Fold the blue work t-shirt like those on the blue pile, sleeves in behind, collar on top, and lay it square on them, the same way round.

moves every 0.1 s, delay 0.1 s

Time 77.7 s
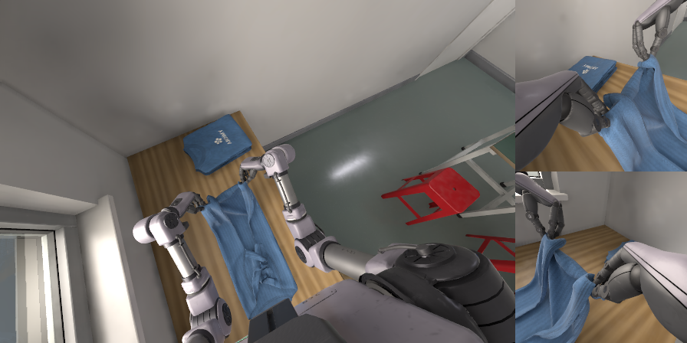C568 R489682306477588459412500548000t515539625i521554626m505553627r489547621l472549609e545653242 L444682279536593499497500400001t514464625i521449626m505448626r489453622l472451609e469655193

B446499499
B440499499
B436499499
B434499500
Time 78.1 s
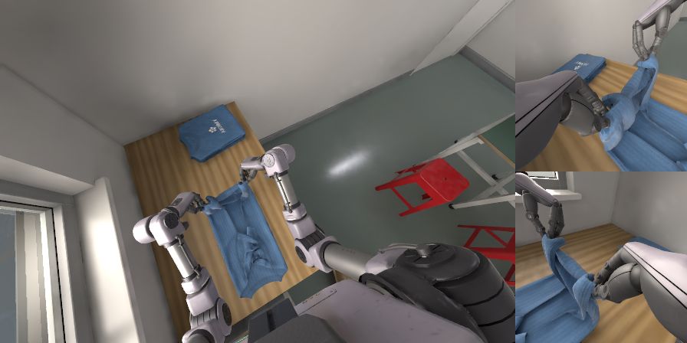C568 R489682306477588459412500548000t515539625i521554626m505553627r489547621l472549609e544653243 L444682279536593499497500400001t514464625i521449626m505448626r489453622l472451609e468655194

B435499500
B439499500
B444499499
B452499499
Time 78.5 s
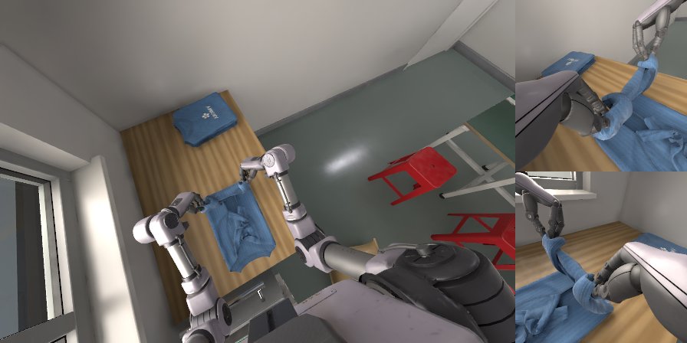C569 R489682306477588459412500548000t515539625i521554626m505553627r489547621l472549609e544653243 L444682278536593499497500400001t514464625i521449626m505448626r489453622l472451609e469655194

B461499500
B471500500
B482500500
hold
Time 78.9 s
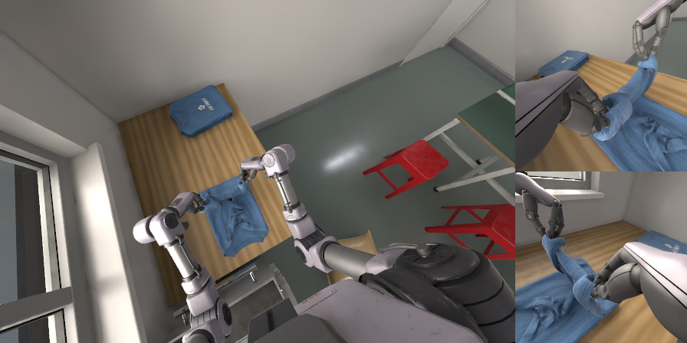C569 R489682306477588459413500548000t515539625i521554626m505553627r489547621l472549609e545653241 L445682278536593499497500400001t514464625i521449626m505448626r489453622l472451609e470655192

R499499502
hold
hold
hold
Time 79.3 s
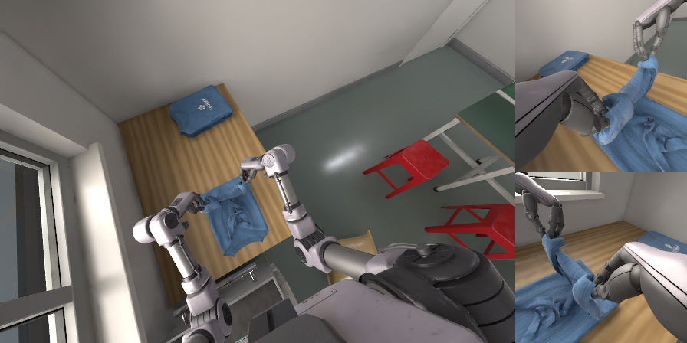C568 R489682306477588459412500548000t515539625i521554626m505553627r489547621l472549609e546653240 L444682279536593499497500400001t514464625i521449626m505448626r489453622l472451609e470655191

hold
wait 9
R501501499 L501501499
R501502497 L501502498
R503505494 L502505495
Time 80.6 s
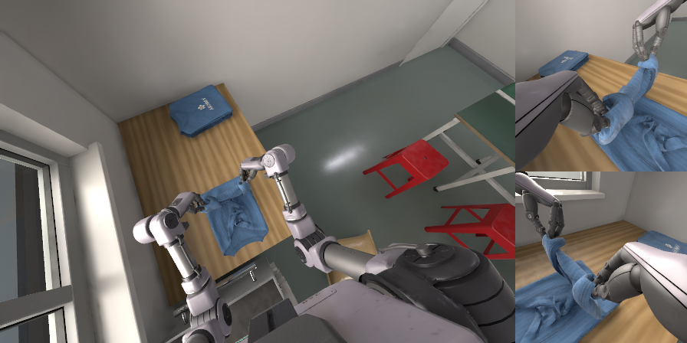C569 R489682306477588459412500548000t515539625i521554626m505553627r489547621l472549609e546653240 L444682278536593499497500400001t514464625i521449626m505448626r489453622l472451609e470655191

R504507491499499500500 L503507492
R506510488 L505510489499500501500
R507512486499498501500 L506512488
R508514484498498501500 L507515486
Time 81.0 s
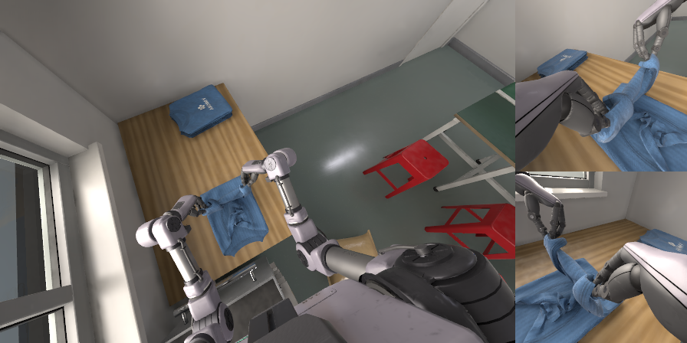C569 R490685302477588458412500548000t515539625i521554626m505553627r489547621l472549609e548653237 L446685275536593498497499400001t514464625i521449626m505448626r489453622l472451609e472655188

R508516482498498501500 L507516485499500500500
R508517482 L507516485498500501500
R509517482499498500500 L506516485
R509516482498498500500 L507517486
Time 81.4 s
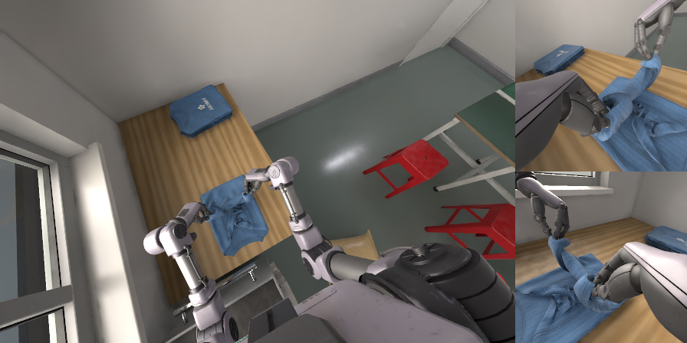C569 R494692295477587456411500545000t515539625i521554626m505553627r489547621l472549609e552654231 L449692269535594497497497400001t514464625i521449626m505448626r489453622l472451609e476655182

R508516483498498501500 L507517485499500500500
R508517483 L507517485499500501500
R508517483500499500500 L507517486499500501500
R508517483500499500500 L506518486
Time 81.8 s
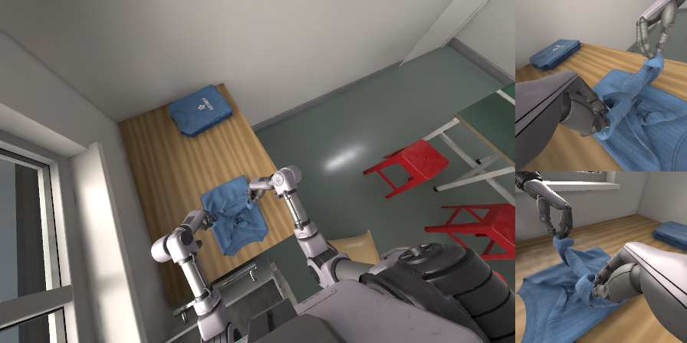C569 R498699287478586453410500543000t515539625i521554626m505553627r489547621l472549609e556655225 L451699263534594496497496400001t514464625i521449626m505448626r489453622l472451609e479654176

R507517483 L506517486499500500500
R508518483500499500500 L506517487499500501500
R508518483 L506518487499500501500
R507517486500499500500 L506517488
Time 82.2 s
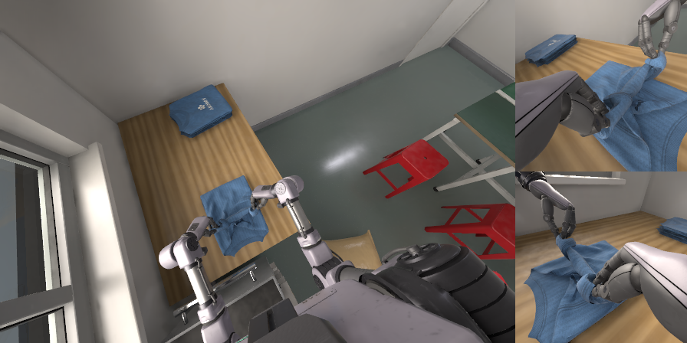C569 R501706280478586453409500542000t515539625i521554626m505553627r489547621l472549609e559655219 L454707257533594494497495400001t514464625i521449626m505448626r489453622l472451609e482653171

R506515486 L505515488499500500500
R505512489 L504512491
R504510491500499500500 L503510493499500501500
R503507495 L502507495
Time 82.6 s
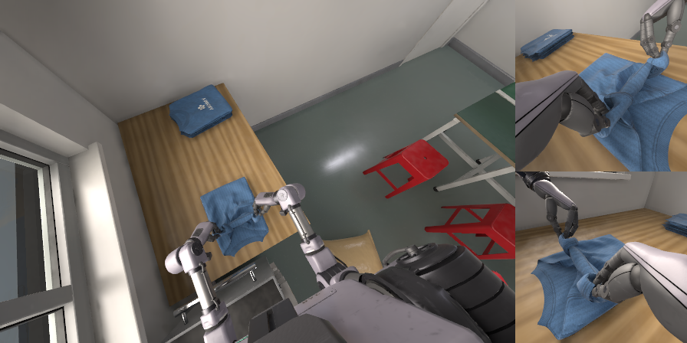C569 R504713274479586453409500541000t515539625i521554626m505553627r489547621l472549609e562654215 L456713252533594493497494400001t514464625i521449626m505448626r489453622l472451609e484652167

R502504497 L502504498
hold
hold
hold
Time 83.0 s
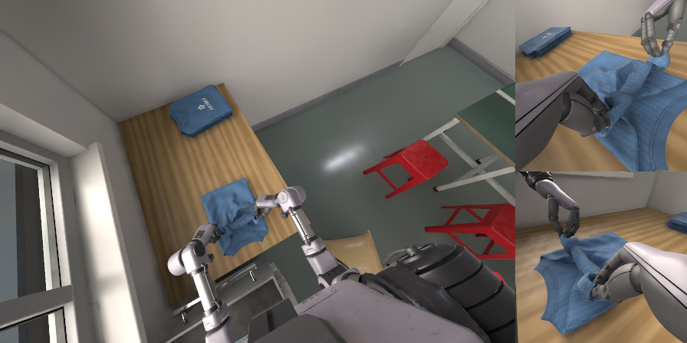C569 R505715272479586453408500540000t515539625i521554626m505553627r489547621l472549609e562654214 L457715251532594493497493400001t514464625i521449626m505448626r489453622l472451609e485652166

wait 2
R500502500 L500502499
R501505499 L500505498
R501508497500500499500 L501509496
R501511496501500499500 L502512495
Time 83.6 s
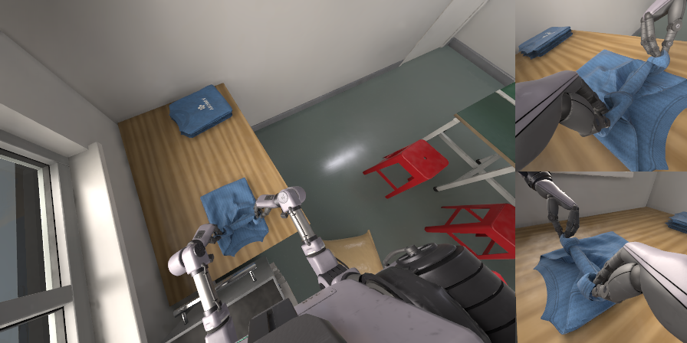C569 R505716272479586453408500540000t515539625i521554626m505553627r489547621l472549609e563654214 L457716250532594493497493400001t514464625i521449626m505448626r489453622l472451609e484652166

R501512497 L502513495
R502513497 L502514495
R502513497 L502513495500500499500
R501512496501500499500 L502512495
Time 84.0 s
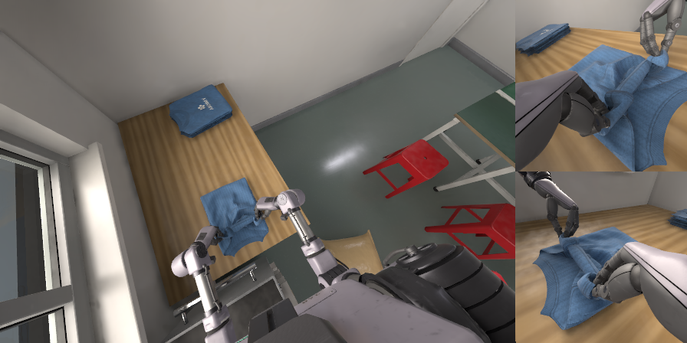C569 R505721271480586453408500540000t515539625i521554626m505553627r489547621l472549609e563654214 L458722248532594493497493400001t514464625i521449626m505448626r489453622l472451609e484652165

R501509497 L501510495
R501506498 L501507497
hold
R500501500 L501501500
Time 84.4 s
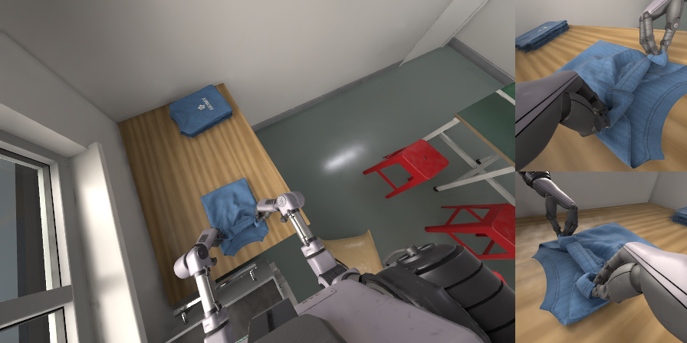C569 R506725270480587454408501540000t515539625i521554626m505553627r489547621l472549609e563654214 L459726247533594493497493400001t514464625i521449626m505448626r489453622l472451609e483652164

hold
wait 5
R500500499t505537481i499482492m500486493r500502501l500502501 L501500499t505464483i498520491m500510495r500498500l500498500
R501500498500500501500t502516492i500497497m500501497r499509501l498512502 L501500497500500501500t502484493i500503497m500497498r499492500l498488502
R502500496t500487499i501514500m500516499r498525501l495524501 L502500495t501510500i502481502m500481501r498476501l495475501
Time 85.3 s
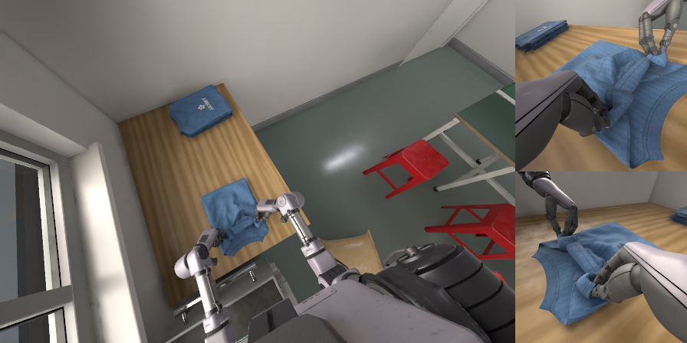C569 R506725269480587454408500540000t515539625i521554626m505553628r489548622l471550609e563654214 L459726246533594493497493400001t514465625i521449626m505448626r489452622l471450609e483652164

R503500495t500474500i502520500m500521499r498526500l495525500 L503500495t501520500i502474500m500477501r498473501l494474500
R502500494t500471500i502523500m500518499 L502500495t500525500i502476498m500481499r498481500
R502500494t500484500i501514500m500514499r499510499l498508499 L502500495t500515500i501487498m500489499r499489498l498492499
R503500494t500496499i501505500m500507499 L503500494t500505500i500496499r499492498
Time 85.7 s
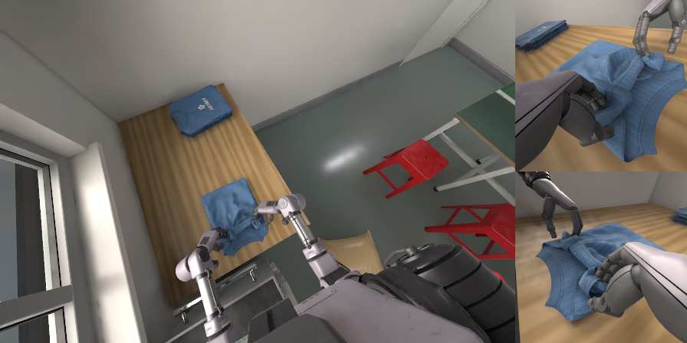C569 R507725267480587454408500540045t515516625i523576625m505574625r487575622l466577610e564654212 L460726244532594493497493400045t515484624i523423625m505425625r487425622l466423610e484651162

R503500494t500501500m500503500r500503500 L503499494m500498500r500496499l500499499
R503499494 L503499494t500499500
R503499495 L503500495r500501501
R502500496 L502500496
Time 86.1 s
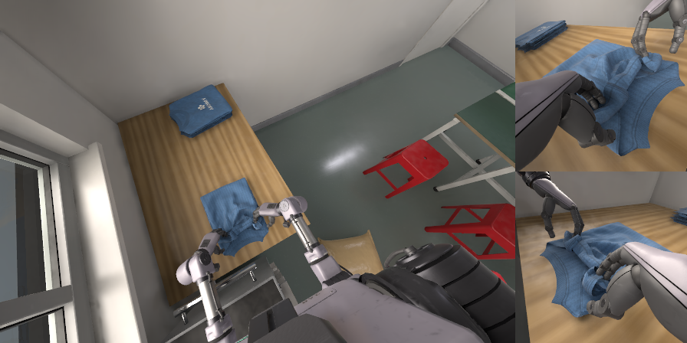C569 R508725265480587454408500540049t515515624i523578625m505579625r486578622l465579610e565653210 L461726242532594493497493400049t515485624i523421625m505421625r486420621l465421609e486650160

R502500497 L501499497
R501497498 L501497497r500501500
R501494498 L501494498
R500488499 L501489499
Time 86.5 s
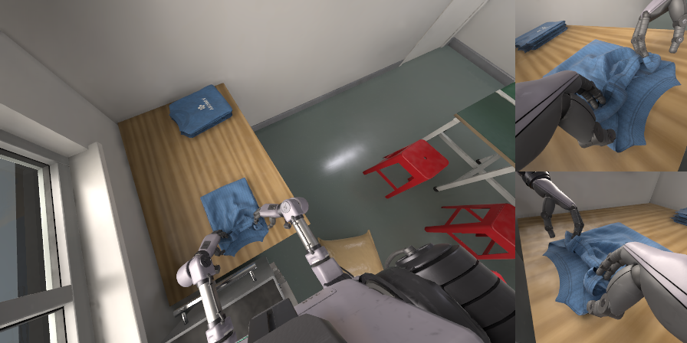C569 R509724263480587454408500540049t515515624i523578625m505579625r486578622l465579610e565653208 L462725240532594493497493400049t515485624i523421625m505421625r486421622l465421609e487650159

R500483500 L500484500
R500480500 L500480500
R500478499 L500478500
R500479500 L500479500
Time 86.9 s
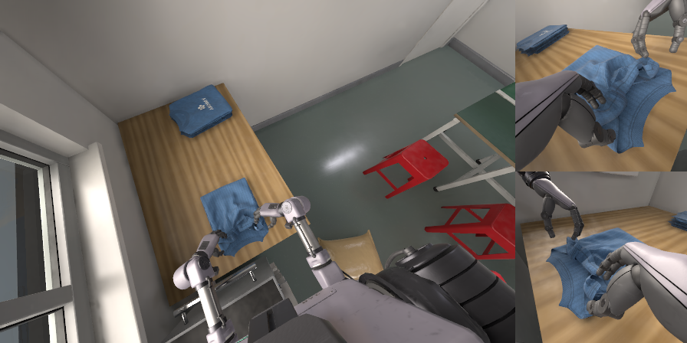C569 R509717263480587454408500540049t515515624i523578625m505579625r486578622l465579610e565652205 L462718240532594493497493400049t515485624i523421625m505421625r486421622l465421609e489649157

R500482500 L500481500
R500490500 L501490500
L500497500
hold
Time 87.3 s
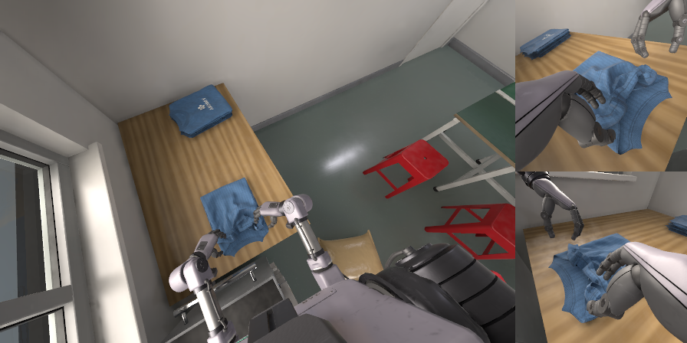C569 R509711263480587454408500540048t515515624i523578625m505579625r486578622l465579610e565651203 L462712240532595493497493400049t515485624i523421625m505421625r486421622l465421609e491648157

hold
hold
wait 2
R499500503500501500500t500502500i500499500m500499500r500498500 L499500503t500499500i500501500m500501500r500502500l501503500
R498500507500501499500r500497500l501497500 L496500508i500500501m500500501r500503500
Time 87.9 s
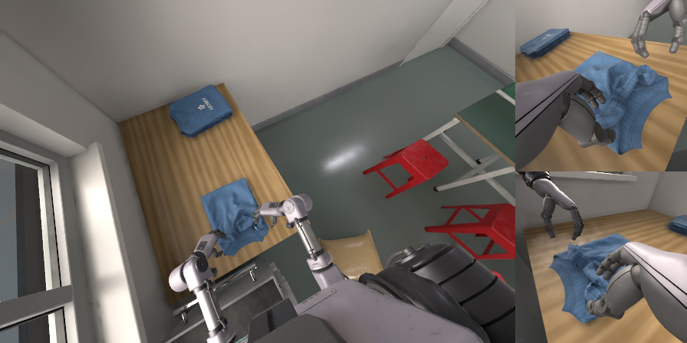C569 R509711263480587454408500540048t515515624i523578625m505579625r486578622l465579610e565651203 L462712240532594493497493400049t515485624i523421625m505421625r486421622l465421609e491648157

R495500515500502498500t500510499i500495500m500498500 L493500515499500499500t500490499i500505500m500502500
R492500522500503498500t500501500i500499500m500499500l500500499 L489500522t500499500i500501500
R490500529500504498500t500504500i500497500m500498500l500500499 L485500529499499498500t500496500i500503500m500503500
R489500534500505497500t500497500i500501500l500499500 L483501535499499498500t500502500i500501500m500502500
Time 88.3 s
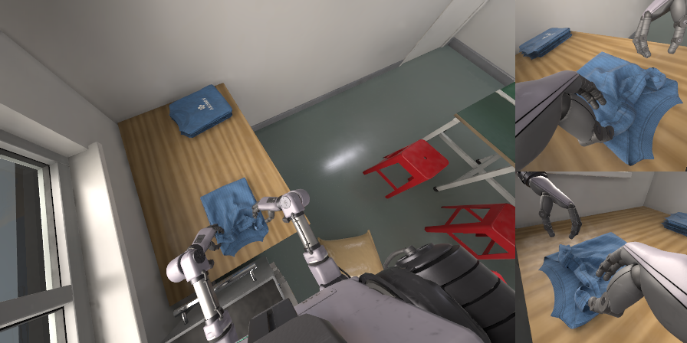C569 R506711271480587455410502543041t515520624i523575625m505577625r487576622l466577609e563653208 L458712248533594492497492400042t515480624i523424625m505423625r487424622l466424609e487650162

R486500538500506496500t500498500i500499500l500499501 L482501540499499498500t500501500i500501500
R485501540501506496500i500501500 L483501541499499498500
R484502540501506496500 L483502541498499498500
R484502540500506496500 L483503542498498499500
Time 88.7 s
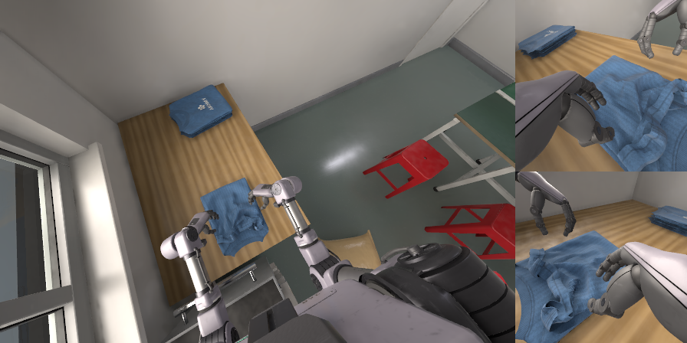C569 R500711287481588456414507551042t515519624i523575625m505576625r487576622l466576610e557655220 L451712264537592490498490401041t515481624i523425625m505425625r487424622l466424609e477655177

R484502539500506496500 L483502543499498499500
R484503539501506496500 L485503543499498499500
R483504537502506496500 L486503541499498501500
R483504537503507495500 L488504542498497503500
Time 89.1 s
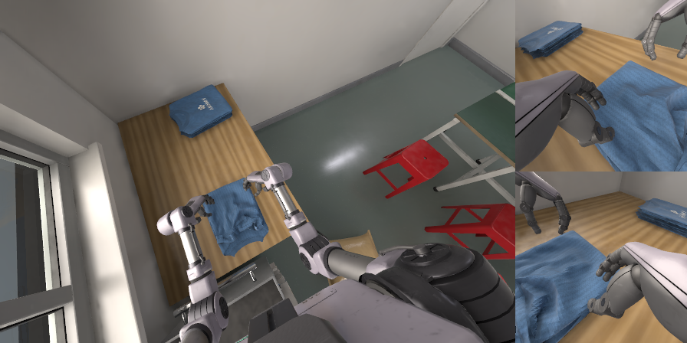C569 R493713304483589458420512558042t515519624i523576625m505576625r487576622l466576610e549654235 L444714283539591489501487401042t515481624i523425625m505425625r487424622l466424609e468654195

R483506538504508493500 L489506543498497504500
R483509537505507493500 L491508543498497505500
R482511534505507494500 L494510541498496506500
R484512532504507494500 L496511540499496506500
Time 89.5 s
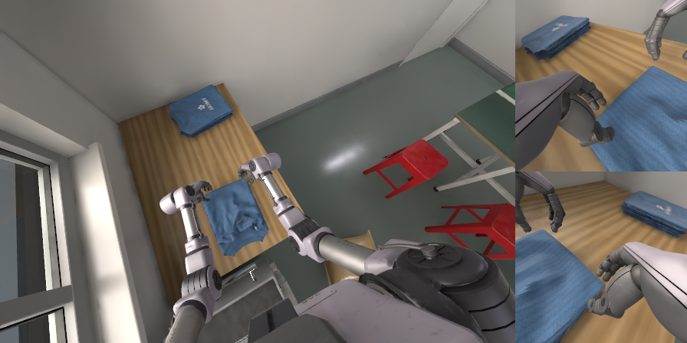C569 R486716320487592464428516567042t515519624i523576625m505576625r487576622l466576610e541650248 L439717301534593487506484401042t515481624i523425625m505425625r487424622l466424609e462649214

R487510527504506495500 L497509533499497505500
R489508520503504496500 L497507525499498503500
R492506512502503497500 L499505516499499502500
R495503508 L499503509500499502500
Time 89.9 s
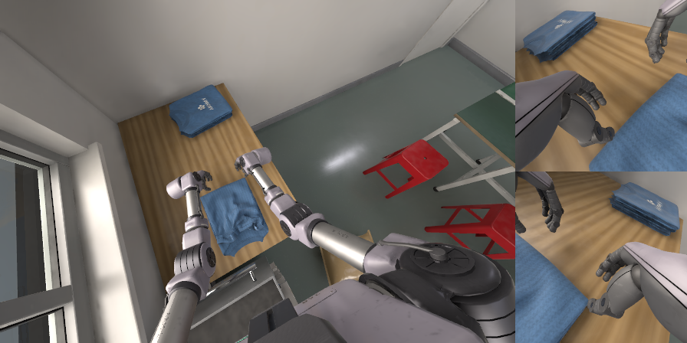C569 R481720331491595469434518573042t515519624i523576625m505576625r487576622l466576610e533644260 L438721314530594486511482402042t515481624i523425625m505425625r487424622l466424609e458640230

R498502503501501499500 L500502504
L501501501
hold
hold
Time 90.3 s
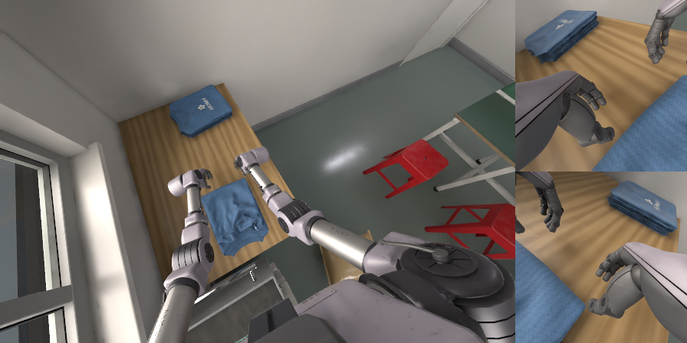C569 R480721333492595470435518574042t515519624i523576625m505576625r487576622l466576610e531642262 L437721316528595486512483402042t515481624i523425625m505425625r487424622l466424609e457638233

B499500501
B491500509
B478499520
B468498528
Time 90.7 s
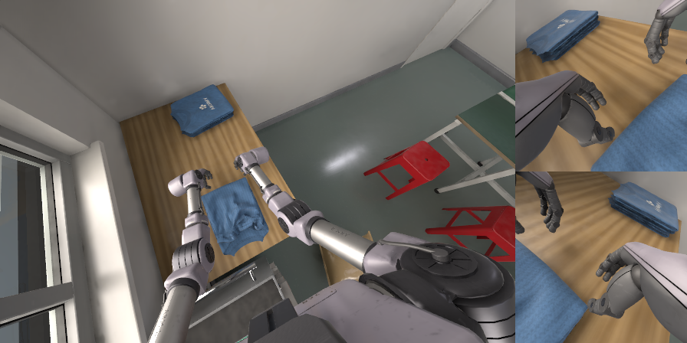C568 R480721333492595471435517574042t515519624i523576625m505576625r487576622l466576610e532642262 L437721317528595487512483402042t515481624i523425625m505425625r487424622l466424609e457638234

B469498527
R501500500 B482499516
hold
hold
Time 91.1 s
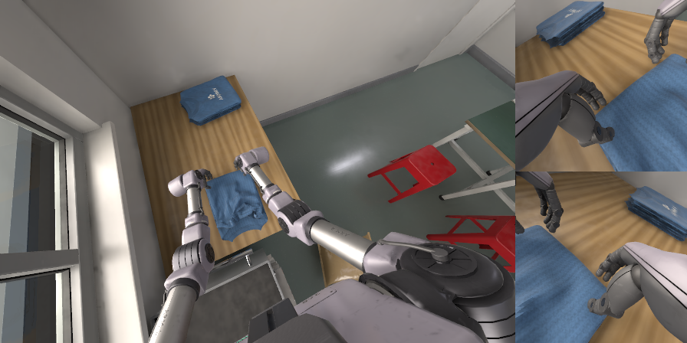C569 R480721332492595470435518574042t515519624i523576625m505576625r487576622l466576610e531642262 L438722315528595486512482402042t515482624i523425625m505425625r487424622l466424609e457638233

hold
hold
hold
hold
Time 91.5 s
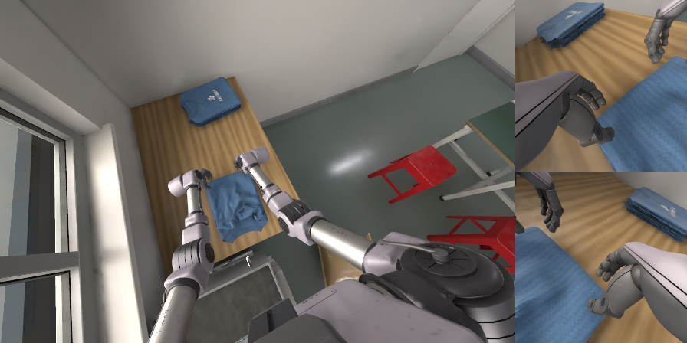C569 R480721333492595470435518574042t515519624i523576625m505576625r487576622l466576610e532642262 L438721316528595486512483402042t515482624i523425625m505425625r487424622l466424609e458638233

hold
hold
R500502499501500500500 L500502499500500501500
R500504499 L501504499501500502500
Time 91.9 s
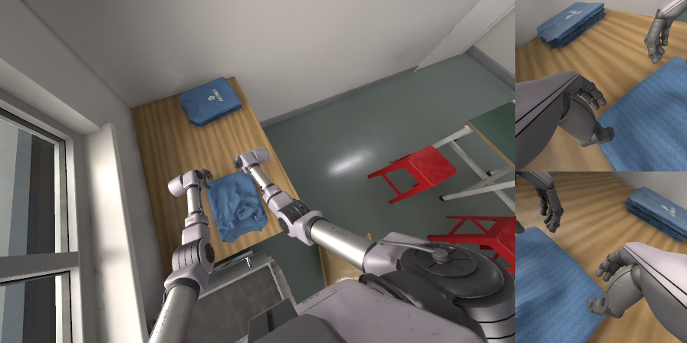C569 R480721333492595470435518574042t515519624i523576625m505576625r487576622l466576610e532642262 L437721316528595487512483402042t515482624i523425625m505425625r487424622l466424609e458638233

R501506498503500499500 L502506498501500503500
R501508498504499499500 L501508498502501504500
R500510497504499499500 L501509498502501504500
R500510498504500499500 L501510497502500505500
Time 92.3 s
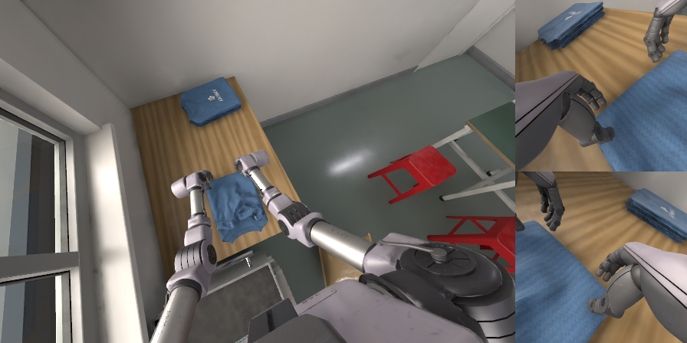C569 R480724332493596474435515574042t515519624i523576625m505576625r487576622l466576610e531643260 L438724315523597488512485402042t515482624i523425625m505425625r487424622l466424609e459639232

R501510497505500499500 L502510497502500505500
R501509497505499499500 L502510497502500504500
R500507498503499499500 L501507498501500504500
R500505499502500499500 L500505499501500503500
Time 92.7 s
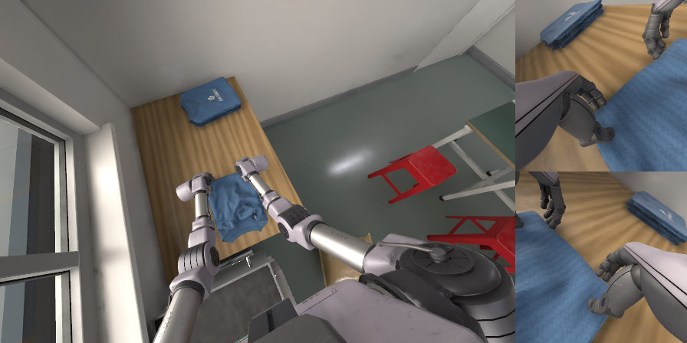C569 R480728331495598481435511575042t515519624i523576625m505576625r487576622l466576610e531643258 L438728314517598491513489401042t515482624i523425625m505425625r487424622l466424609e461640231

hold
hold
hold
hold
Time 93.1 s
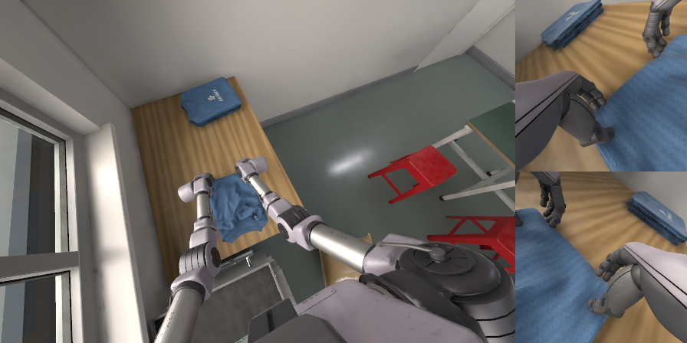C569 R480729331495598482435511575042t515519624i523576625m505576625r487576622l466576610e531643258 L438729314515598492513490401042t515482624i523425625m505425625r487424622l466424609e462640230

hold
R500501500 L500501500
R500502500 L501502500
R500503500 L501503500
R500504499 L501504499
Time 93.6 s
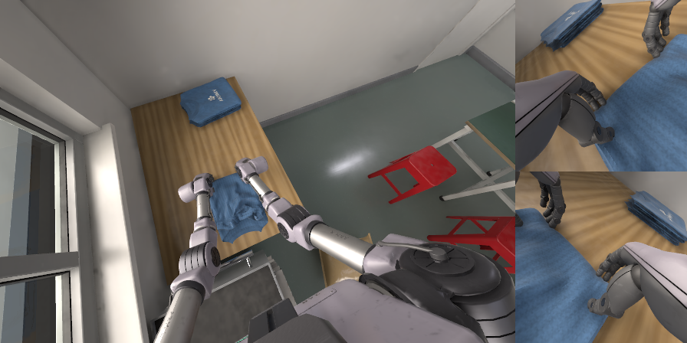C569 R480730331495598482435511575042t515519624i523576625m505576625r487576622l466576610e531643258 L438730314515598492513490401042t515482624i523425625m505425625r487424622l466424609e462640231

R500504499 L500504499
R500504499 L500504499
R500503499i500499500 L501503500
R500504499 L501503500
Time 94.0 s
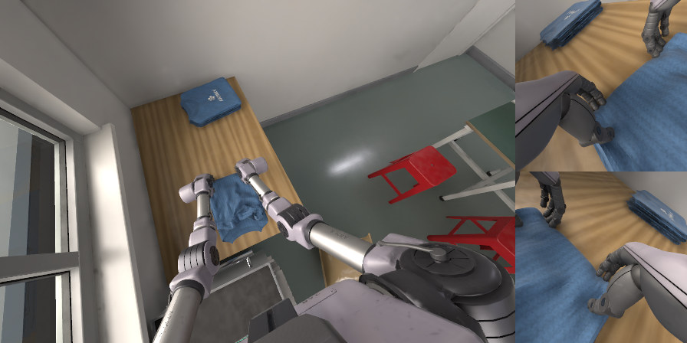C569 R480731331495598482435511575042t515519624i523576625m505576625r487576622l466576610e531643259 L438731314515598492513490401041t515482624i523425625m505425625r487424622l466424609e461640231

R500504498 L501503499
R500504499 Li500499500
L501503498
Ri500501500 L501503498m500499500
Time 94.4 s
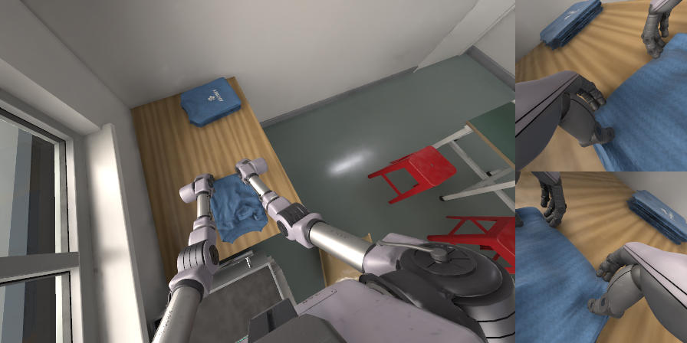C568 R480732331495598482435510575042t515518624i523574625m505575625r487576622l466576610e531643259 L438732314515599492513490401042t515482624i523425625m505425625r487424622l466424609e461639232

R501503497i500502500
R501504497m500501501 L501504497t500499501m500498501
Rt500501501
hold
Ri500502500m500502501
